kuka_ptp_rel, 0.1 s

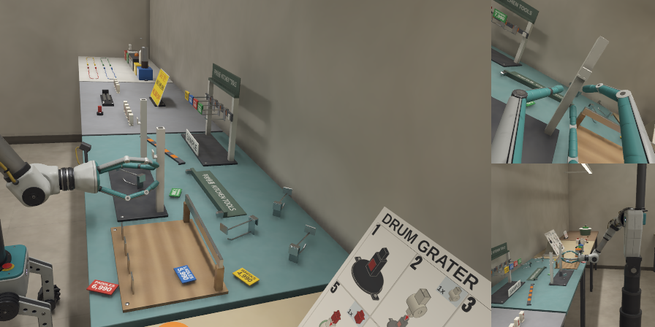R joints 38 78 -96 75 -92 -59 -86, 560 -557 133, 100 2 0, 2 -100 -1, 46, tips 0 -30 200, 25 15 199, -25 15 200. Torso joints 490. Base. Camera 369 -1596 589, 38 85 -37, 92 -37 9

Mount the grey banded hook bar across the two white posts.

PTP_REL {A1 -0.20, A2 1.28, A3 0.13, A4 4.00, A5 1.43, A6 1.68, A7 -2.26}
GRIP(47.6)
